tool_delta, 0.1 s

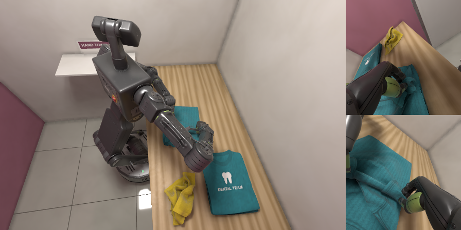R 240 973 535, -1 100 0, 13 0 99, 2, tips 17 43 122, 20 62 126, 4 58 125, -13 53 122, -28 54 109. L 41 973 532, 1 100 -1, -22 1 97, 0, tips 15 -44 122, 21 -59 126, 3 -58 125, -13 -52 122, -27 -53 109. Base. Camera 1020, 6 82 57, 100 -7 0

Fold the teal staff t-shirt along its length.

R499497505500500500498t504534480i500473488m500489494r500500499l500500500 L501497504500500500500t506466478i498526488m502513494r500501499l500500500 B500500500
